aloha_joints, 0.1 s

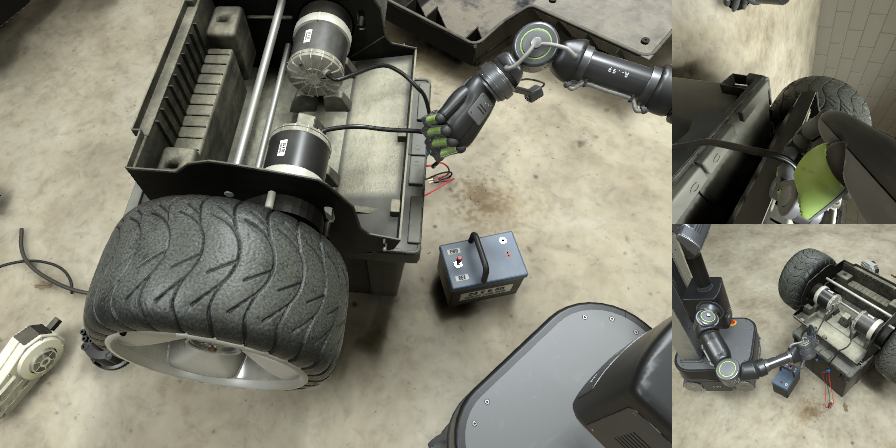R joints 63 62 118 89 131 62 48, 539 -109 393, 66 43 -62, -56 83 -1, 0, tips 19 39 96, 22 58 96, 6 50 61, -12 48 55, -26 46 51. Torso joints 188. Camera 172 295 1119, 42 -23 -88, -63 -77 -10
[1.097, 1.091, 2.068, 1.552, 2.284, 1.078, 0.836, 0.00, 0.019, 0.039, 0.096, 0.022, 0.058, 0.096, 0.006, 0.050, 0.061, -0.012, 0.048, 0.055, -0.026, 0.046, 0.051, 0.188]

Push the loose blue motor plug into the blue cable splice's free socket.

[1.093, 1.093, 2.077, 1.558, 2.280, 1.081, 0.843, 0.00, 0.020, 0.043, 0.094, 0.023, 0.053, 0.093, 0.006, 0.051, 0.062, -0.012, 0.047, 0.055, -0.025, 0.046, 0.051, 0.164]
